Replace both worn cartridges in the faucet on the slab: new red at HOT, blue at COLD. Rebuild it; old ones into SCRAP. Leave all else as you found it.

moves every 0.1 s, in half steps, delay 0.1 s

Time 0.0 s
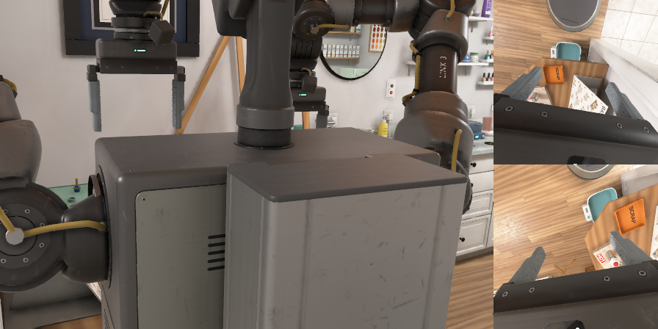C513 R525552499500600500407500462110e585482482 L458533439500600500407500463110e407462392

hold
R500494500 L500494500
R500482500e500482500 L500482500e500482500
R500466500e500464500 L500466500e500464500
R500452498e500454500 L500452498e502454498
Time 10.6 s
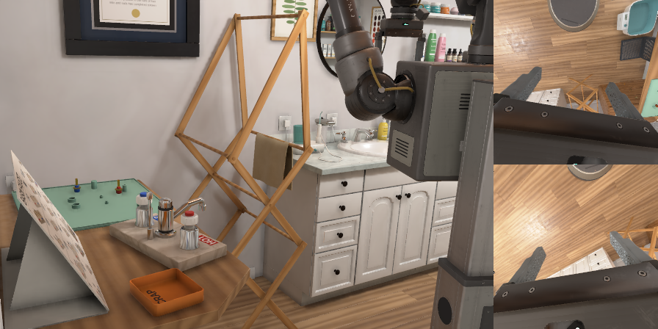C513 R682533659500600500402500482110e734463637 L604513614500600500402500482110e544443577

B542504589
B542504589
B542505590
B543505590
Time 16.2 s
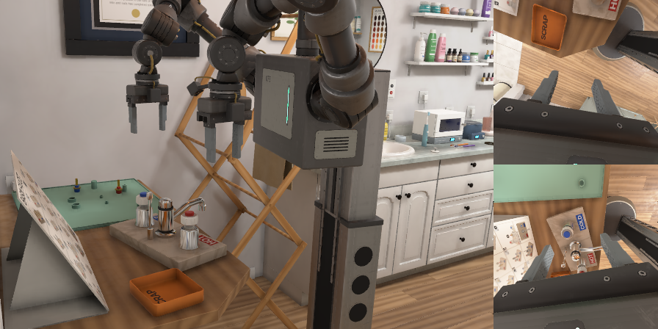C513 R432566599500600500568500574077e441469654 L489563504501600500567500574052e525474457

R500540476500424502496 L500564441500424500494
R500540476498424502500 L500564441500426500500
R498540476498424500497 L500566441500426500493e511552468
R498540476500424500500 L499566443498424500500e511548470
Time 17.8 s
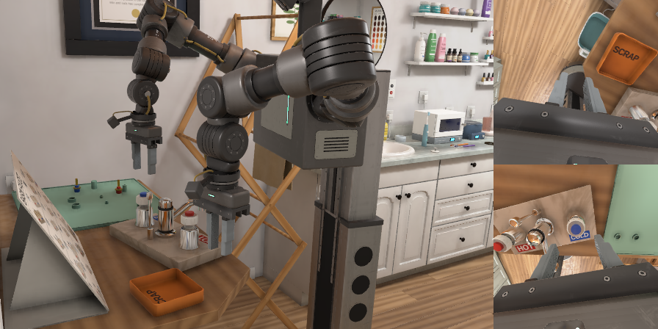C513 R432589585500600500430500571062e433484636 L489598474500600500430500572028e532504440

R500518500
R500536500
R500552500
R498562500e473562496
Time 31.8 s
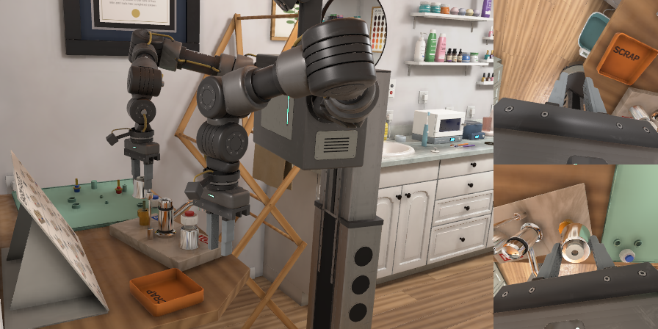C513 R427601593500600500430500572047e423507648 L489598474500600500430500572028e532504440

R452534589
R452538589
R455542585
R460546576e506524558
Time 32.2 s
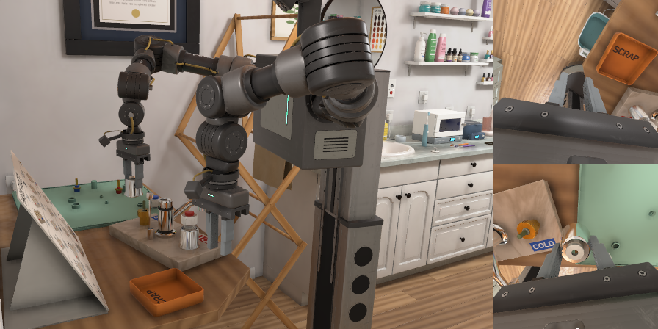C513 R417609611500600500430500572047e423513666 L488598474500600500430500572028e532504440

R471556556
R481562534
R492560515
R499550504
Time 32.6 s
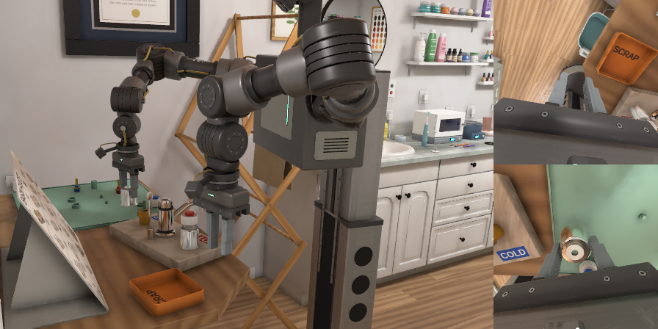C513 R413621620500600500430500572047e423520671 L489598474500600500430500572028e533504440

R502536498
R502524500
R500512500
hold
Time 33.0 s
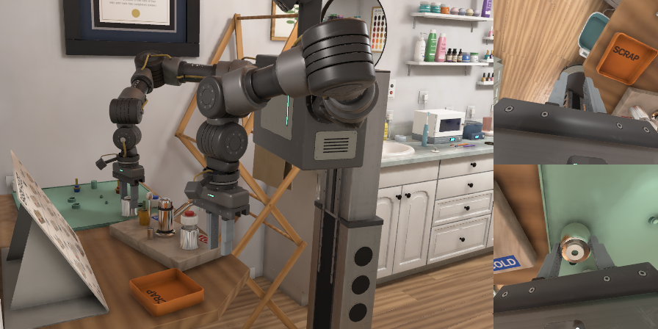C513 R413627620500600500430500572047e423524670 L489598474500600500430500572028e533504440

hold
R502500500500500500519
hold
hold
R500500500
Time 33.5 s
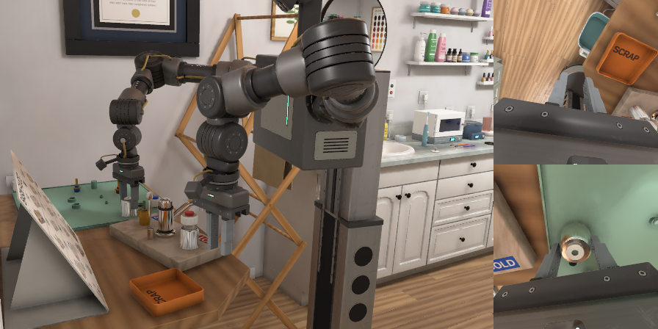C513 R413627620500600500430500572059e423524670 L489598474500600500430500572028e532504440

R500500500500504500500
R500500500500524500500
R500500500500546500500
R500500500500556500500
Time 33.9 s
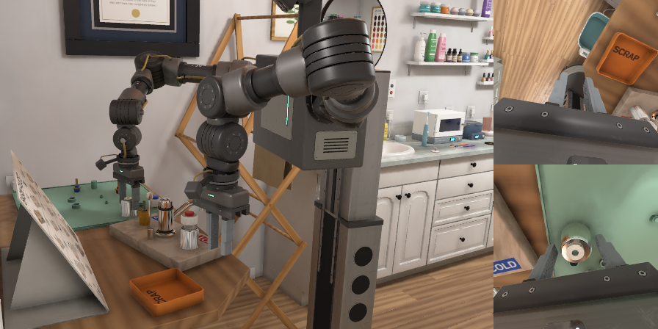C513 R413627619500600500439500579066e423525670 L489598474500600500430500572028e532504440

R500494502500558500500
R500470500500550500500
R502446498500542500500e503464506
R511432478500538500500
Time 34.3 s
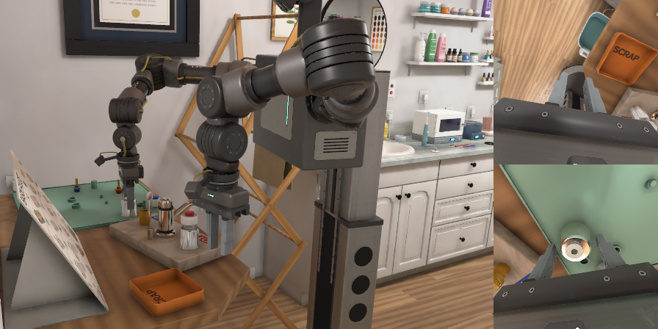C513 R413625620500600500470500595066e423525671 L489598474500600500430500572028e532504440

R525434455500536500494
R537448431500536500500
R545460415502538500489
R548470409502538498500e495470408
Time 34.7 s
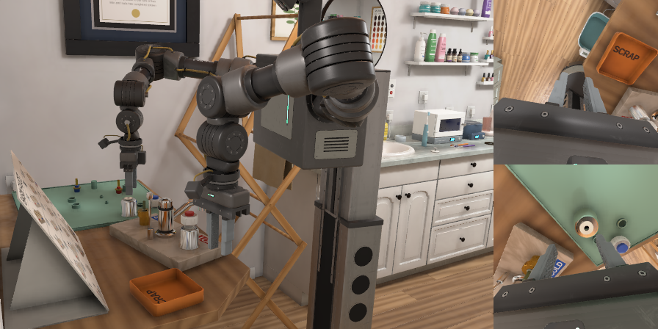C513 R418611609499600500501500600066e422517662 L489598474500600500430500572028e532503440

R546474409500538498488e501462407
R543480420500538500500
R539490431500538500500
R530508446500538500500
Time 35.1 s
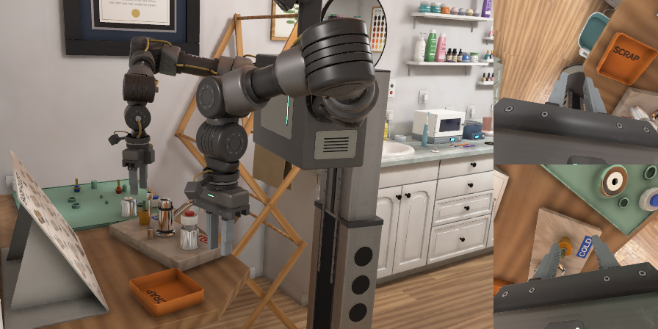C513 R428606591500600500528500596054e422512644 L489598474500600500430500572028e532503440

R518522464498534500500
R509518482498522500500
R503506495
hold
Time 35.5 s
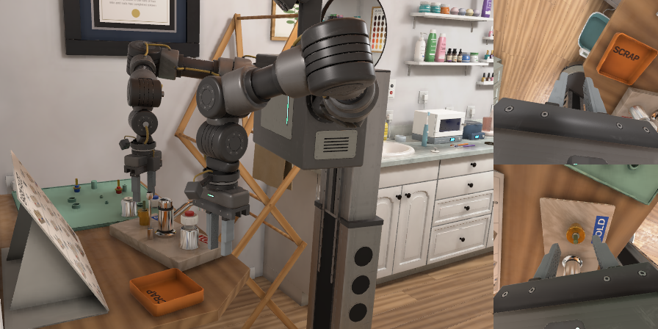C513 R431609584500600500547500588054e422515639 L488598474500600500430500572028e532503440

hold
hold
R500520500
R500540500
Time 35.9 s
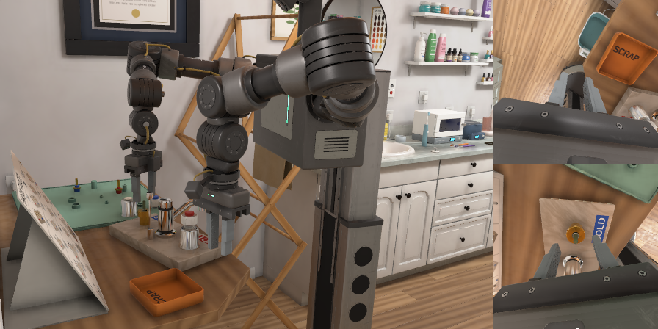C513 R431609584500600500547500588054e422516639 L489598474500600500430500572028e532503440

R500546500
R498540500
R500534502
R500524502500500500500
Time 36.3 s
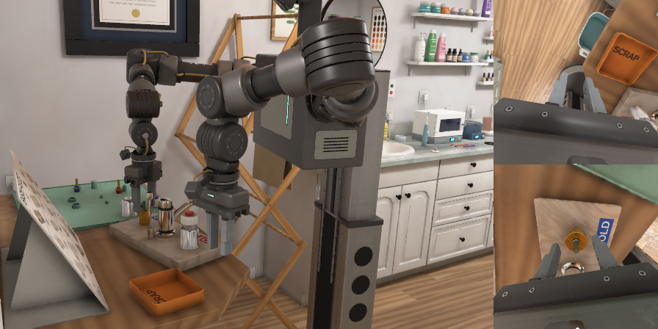C513 R431617584500600500547500588054e422522638 L489598474500600500430500572028e532503440

R500512500
hold
R500500500
R500500500500500500472
hold
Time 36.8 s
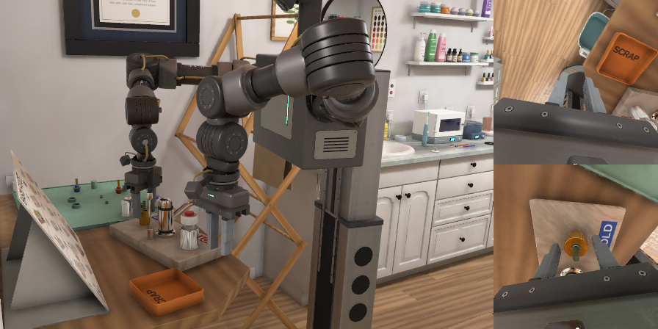C513 R431621584500600500547500588054e422524638 L489598474500600500430500572028e532504440

hold
hold
hold
hold
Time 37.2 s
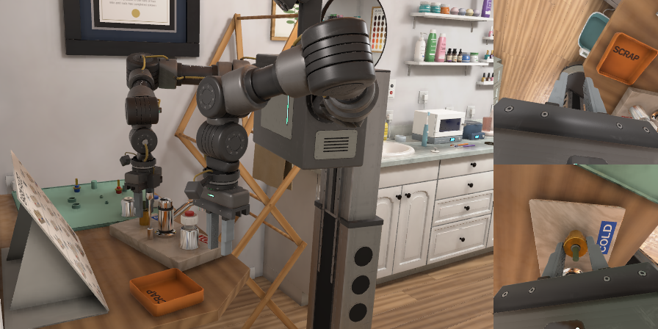C513 R431621584500600500547500588036e422525638 L489598474500600500430500572028e532504440

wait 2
R500498500500458500500e501486496
R500498500500416500500
R500498500500396500500
R500498500500396500500e503478491
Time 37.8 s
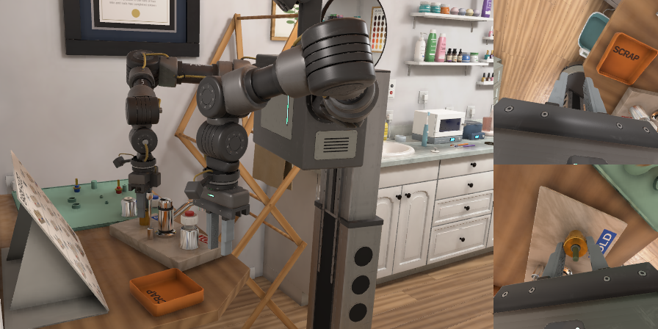C513 R431621584500600500510500600036e422523637 L489598474500600500430500572028e532504440

R500498500500396500500
R500498500500396500500
R500498500500396500500
R500498500500396500500e506478487
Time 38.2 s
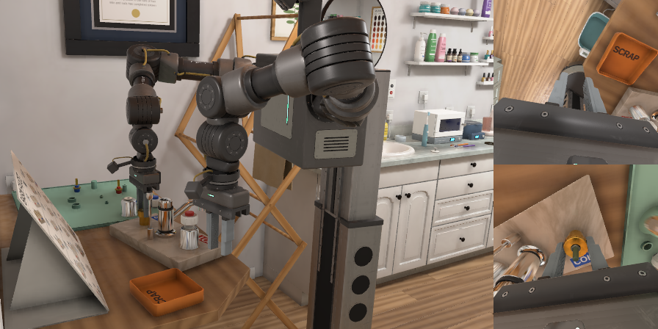C513 R431621584500600500432500573036e423518635 L489598474500600500430500572028e532503440

R500498498500396500500
R500498498500396498500
R500498498500396498500
R500498498500396500500e506480487
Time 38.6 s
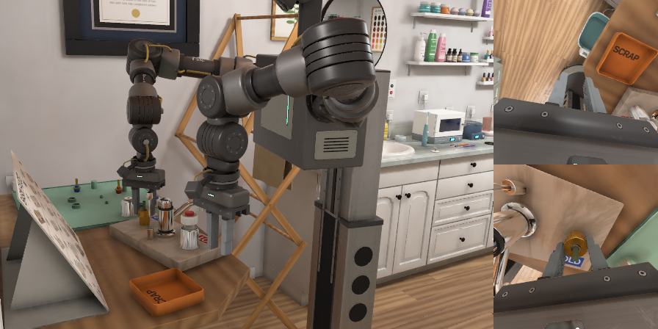C513 R431621585500600500400500506036e424514633 L489598474500600500430500572028e532504440

R500498498500394500500
R500498498500394500500e500498500
R500498500500396498500
R500498500500396498500
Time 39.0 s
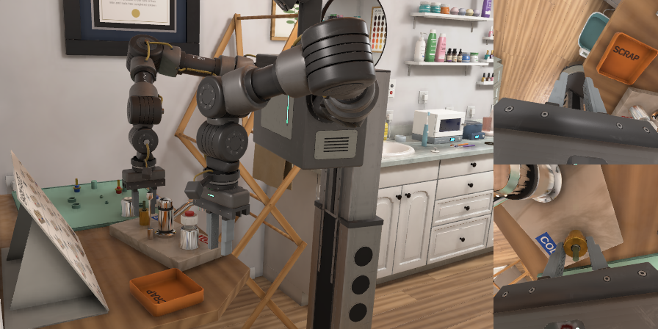C513 R431620584500600500424500436036e424512632 L489598474500600500430500572028e532503440

R500498500500396500500e500502500
R500498500500402500500
R500498500500438500500
R502498500500476500500
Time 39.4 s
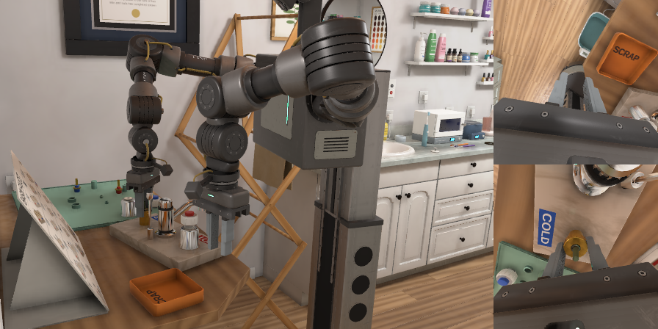C513 R431620584500600500474500403036e424512632 L489598474500600500430500572028e532503440

hold
hold
R502498500500500500510
R500498500500500500509
hold
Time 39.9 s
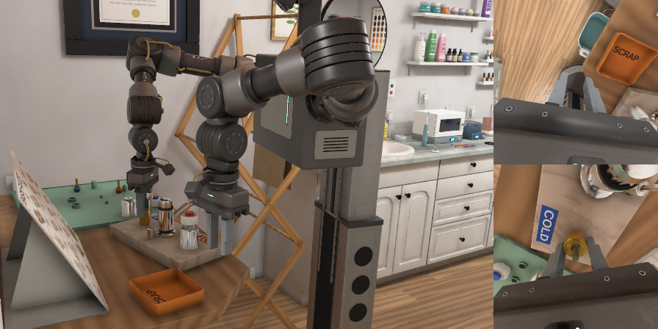C513 R431620584500600500479500402041e424511631 L489598474500600500430500572028e532503440

R500500500
R500502500500524500500
R500502500500568500500
R500500502500600500500
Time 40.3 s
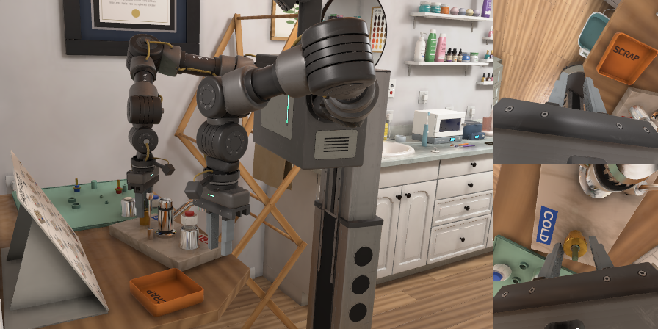C513 R431620584500600500467500406045e424513632 L489598474500600500430500572028e532503440

R500500502500610500500
R500500500500610500500
R500500500500610500500e496516511
R500500500500610500500
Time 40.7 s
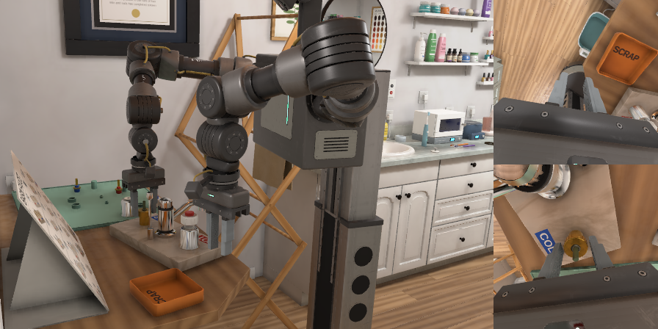C513 R431620584500600500409500457045e423517635 L489598474500600500430500572028e532504440

R500500500500610500500
R500500500500610500500
R500500500500610502500e497514507
R500500500500610500500
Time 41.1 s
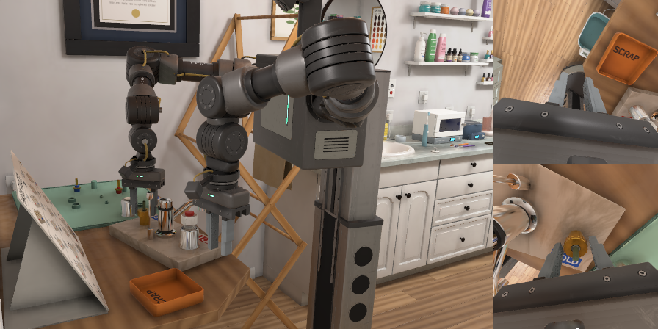C513 R431620584501600500404501527045e422521637 L489598474500600500430500572028e532504440

R502498500500610500500
R500500502502610500500
R500500500502610500500
R500500500500612500500e499514504 Le500502500
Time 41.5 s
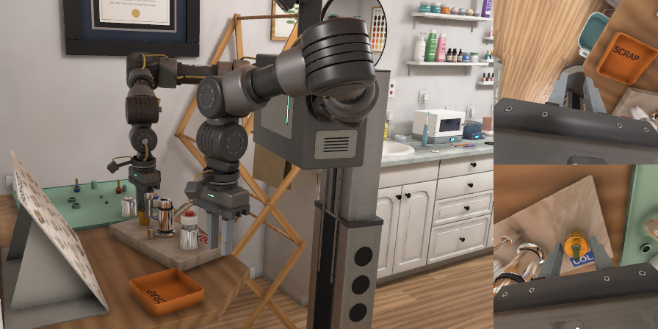C513 R431620584500600500461500592045e422526638 L489598474500600500430500572028e532503440

R500500500500612500500e499504504
R500500500500612502500e500492498
R502500500500610500500
R502500500500610500500e500508502
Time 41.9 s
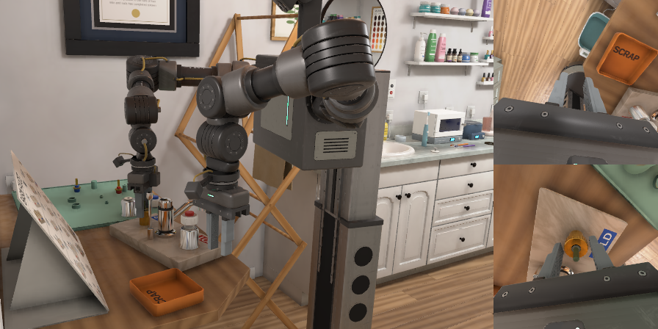C513 R431620584500600500540500591045e422526639 L489598474500600500430500572028e533504440

R500500502500610500500e501494496 Le498498500
R500500500500610500500
R500500500500610500500e500506500 Le500502500
R500500500500612500500e500496498 Le500502500
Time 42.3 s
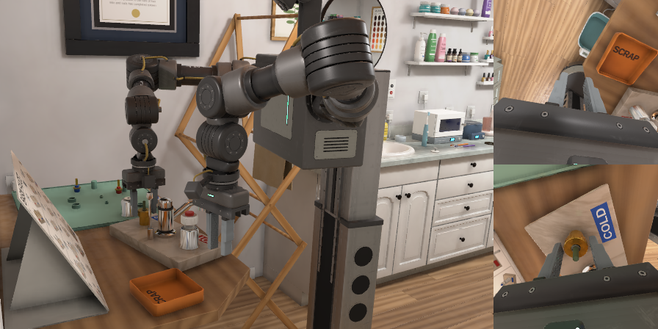C513 R431620584500600500594500534045e422527639 L489598474500600500430500572028e532504440

R500500500500610500500e500492498
R500500500500610500500
R500500502500610498500
R500500500500586498500
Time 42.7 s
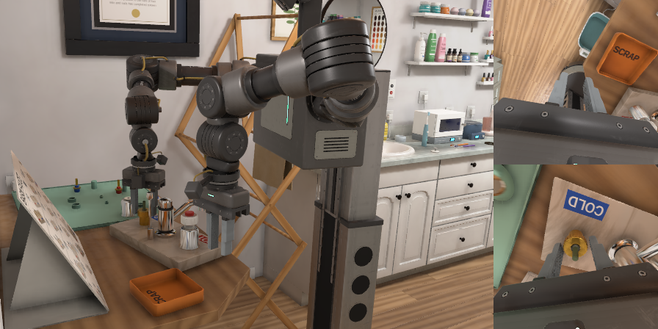C513 R431620584500600500590500456045e421528639 L489598474500600500430500572028e532504440

R500500500500544500500
hold
hold
hold
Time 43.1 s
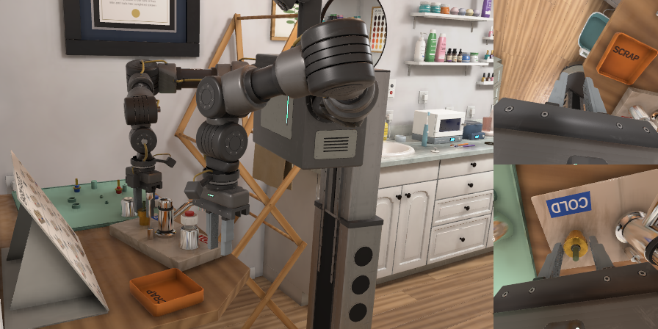C513 R431620584500600500573500431045e421529639 L489598474500600500430500572028e532504440

R500500500500500500481
hold
hold
hold
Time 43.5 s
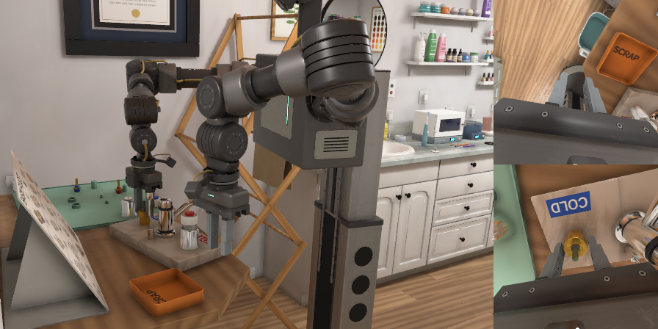C513 R431621584500600500573500431036e421529639 L489598474500600500430500572028e532504440

hold
hold
R502498500500474500500e499486496
R502498500500430500500
R500498500500398500500
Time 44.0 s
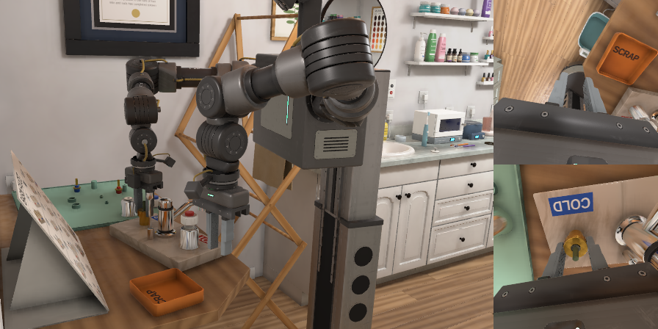C513 R431620584500600500581500442036e421528639 L489598474500600500430500572028e532504440

R500498500500388500500
R500498500500386500500e503480491
R500498500500386500500
R500498500500386500500e503476491
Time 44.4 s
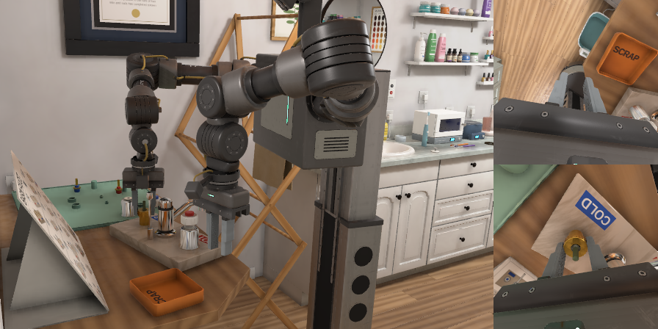C513 R431620584500600500596500529036e422523637 L489598474500600500430500572028e532504440

R500498500500386500500
R500498500500386500500
R500498500500386500500e504476489
R500498500500384500500
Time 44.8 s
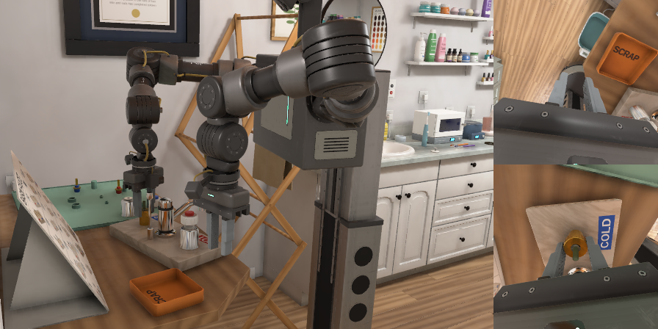C513 R431620584500600500543500590036e422519636 L489598474500600500430500572028e532504440

R500498500500386500500
R500498500500386500500
R500498500500386500500e506476487
R500498500500384500500
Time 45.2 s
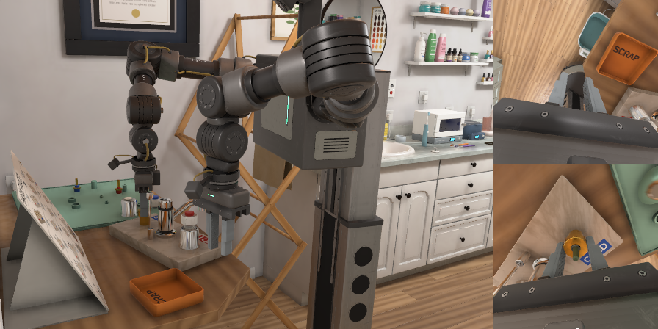C513 R431620584500600500462500593036e423515634 L489598474500600500430500572028e532504440

R500498500500386500500
R500498498500386500500
R500498498500386500500e501494496
R500498498500386500500
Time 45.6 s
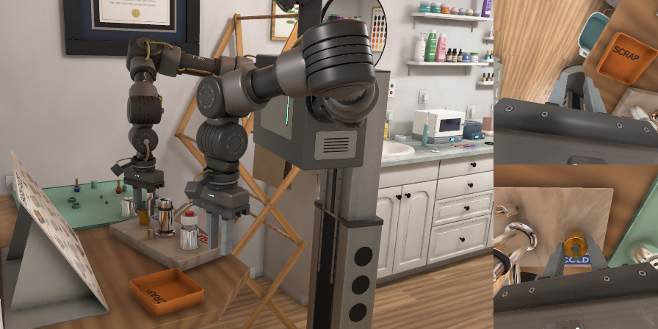C513 R431620585500600500406500534036e424512632 L489598474500600500430500572028e532504440

R500498498500388500500e501498496
R500498498500386500500e500500500
R500498498500386500500
R500498498500386500500e500500500
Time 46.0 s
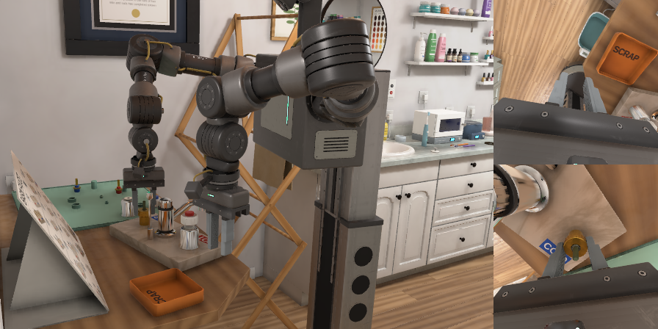C513 R431620585500600500411500455036e424511631 L489598474500600500430500572028e532504440

R500498498500386500500
R502498498500386498500
R502498500500386498500
R502498500500410498500
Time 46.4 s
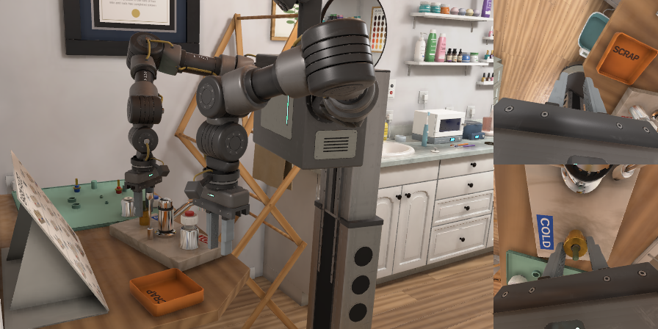C513 R431620584500600500474500404036e425509630 L489598474500600500430500572028e532504440

R502498500500454500500
hold
hold
R502498500500502500510
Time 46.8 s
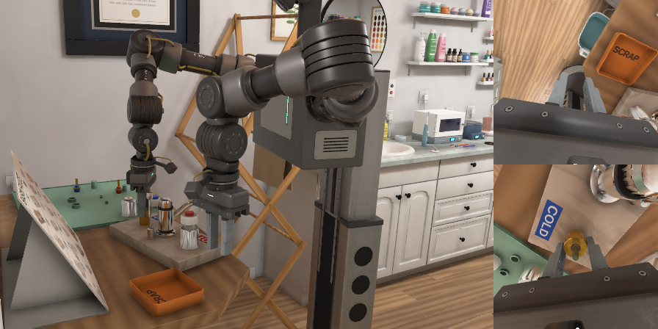C513 R431620584500600500494500400036e425508629 L489598474500600500430500572028e532504440

hold
hold
R500500500500500500500
R498500500500508500500
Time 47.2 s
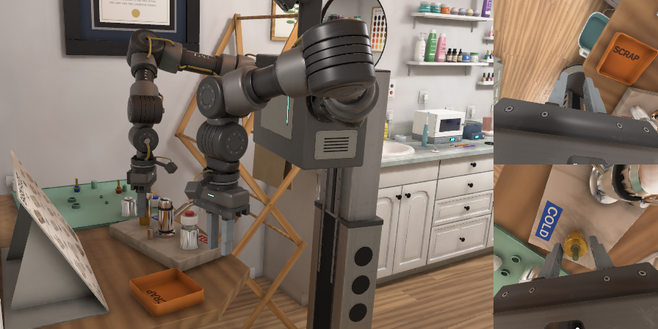C513 R432620584500600500493500400046e425508629 L489598474500600500430500572028e532504440

R498500500500546500500
R500500500500588500500
R500500502500610500500
R500500502500614500500
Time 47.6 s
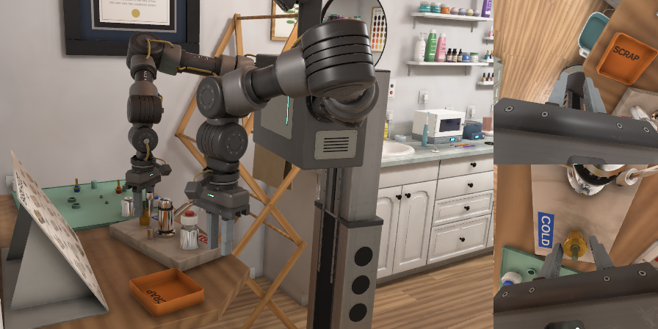C513 R431620584500600500453500412046e425510631 L489598474500600500430500572028e532504440

R500500500500614500500
R500502500500612500500
R500500500500612500500e497516507
R500500502500612500500
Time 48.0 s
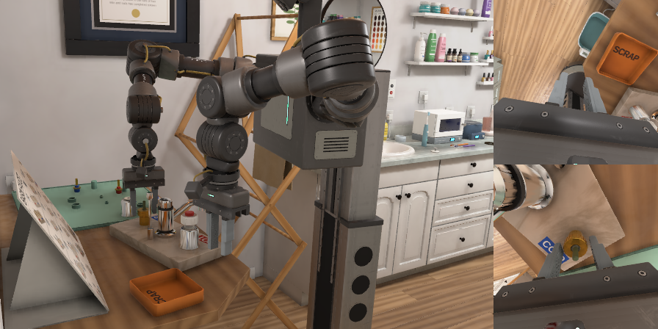C513 R431620584500600500401500485046e423516634 L489598474500600500430500572028e532504440

R500498500500614500500
R500500500500614500500
R500500500500614500500
R500500500500612500500e499518504
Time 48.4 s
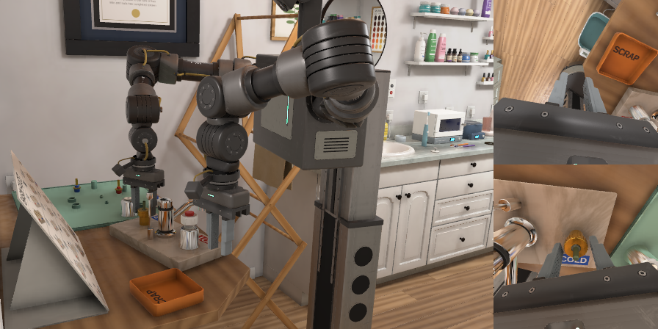C513 R431620584500600500422500563046e422521637 L489598474500600500430500572028e532504440

R502500500502614500500
R500500500502614500500
R500500500500612500500
R500502502500612500500e497516509
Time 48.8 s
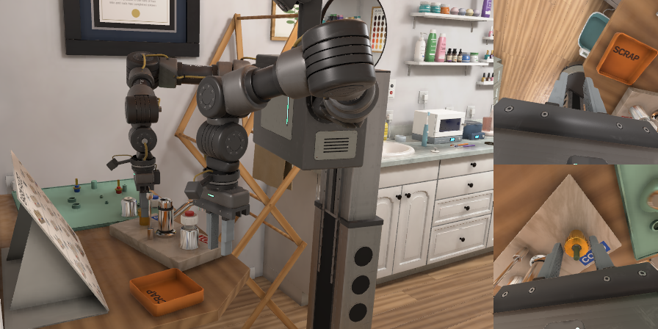C513 R431620584500600500493500600046e422525638 L489598474500600500430500572028e533504440

R500500502500614500500
R500500500500614500500e501496496 Le500500500
R502500500502614500500
R502498500502614500500e500502498 Le500502500
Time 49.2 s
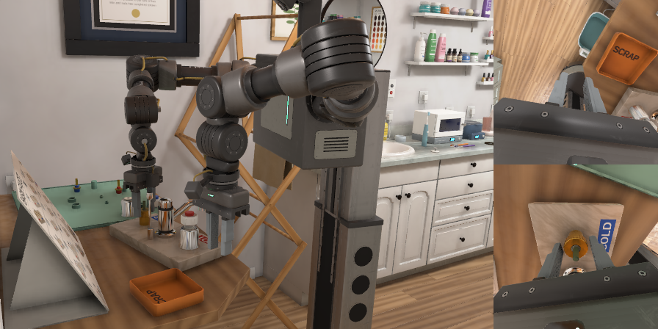C513 R431620584500600500569500572046e422526638 L489598474500600500430500572028e532504440

R500500500500614500500e500502502
R498500500500612502500e500492498 Le498496502
R500500502500614500500
R502498500500614500500e500498500
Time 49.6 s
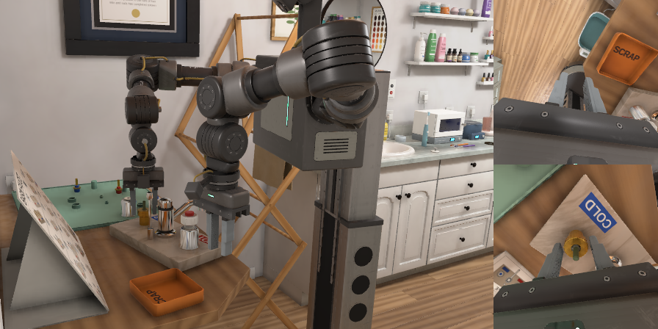C513 R431620584500600500600500498046e422526639 L488598474500600500430500572028e532503440

R502502502500614500500e501492496
R500498498500604500500
R500500500500568500500
R500502502
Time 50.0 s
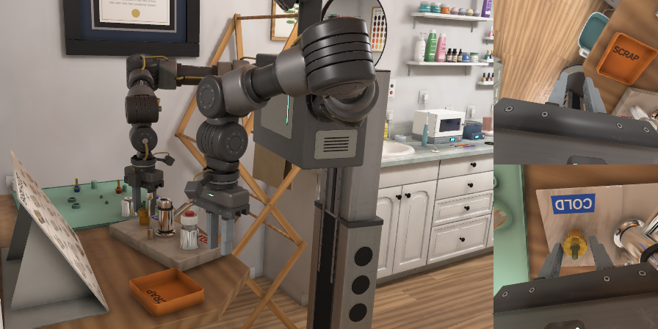C513 R431620584500600500575500434046e422526639 L489598474500600500430500572028e532503440

hold
hold
R500500500500500500480
hold
hold
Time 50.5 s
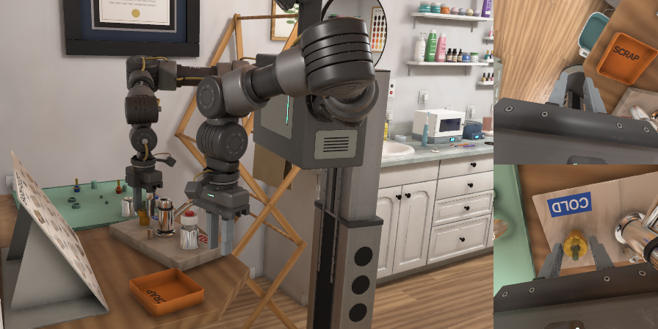C513 R431620584500600500574500433046e422526639 L489598474500600500430500572028e532503440

hold
hold
hold
R502500500500492500500
